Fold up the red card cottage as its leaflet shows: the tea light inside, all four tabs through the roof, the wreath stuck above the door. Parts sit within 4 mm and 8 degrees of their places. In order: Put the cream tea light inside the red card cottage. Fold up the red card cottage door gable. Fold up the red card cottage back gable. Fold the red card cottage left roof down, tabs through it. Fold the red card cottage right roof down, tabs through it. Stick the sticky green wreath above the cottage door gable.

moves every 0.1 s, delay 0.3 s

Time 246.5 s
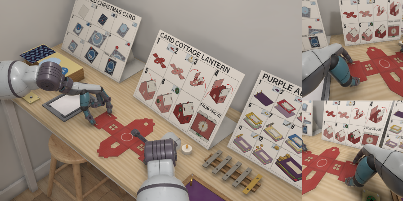C539 R506749476466588533569500572043t524515653i521601655m508555579e503732327 L452750530534588468434499425043t522486653i522399654m508446582e301721533

R497493504491500490500 L504491497510500510500m500498498
R496491504490500489500 L505491496510500511500
R495491505489500489500 L505492496510500511500
R495492505490500490500 L505493495509500510500
R495493505492499492500 L505494496508500509500
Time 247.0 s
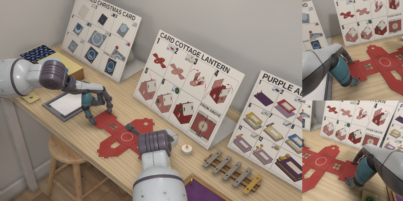C539 R506748477477595522569500572043t523515653i521602655m508555579e505728335 L453748529523595478434499425043t522486653i522399654m508445579e310718536

R495495504494499494500 L504495496506500507500
R496495503496499496500 L504495496505501505500
R496497504496499496500 L504497496504501504500
R495499504497499497500 L504499496503501503500
R495501504498499498500 L504501496
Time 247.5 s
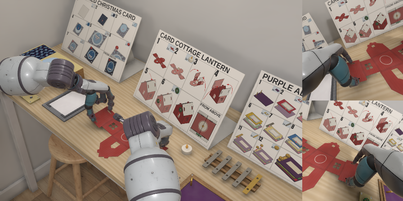C539 R504744478491599509569500572043t522515653i520602655m508555579e507724345 L454745528509599492434500425044t521486653i521399654m508444578e321715537

R496502503 L504502497500500501500
R497501503 L503501497
R498501503
L502502498
hold
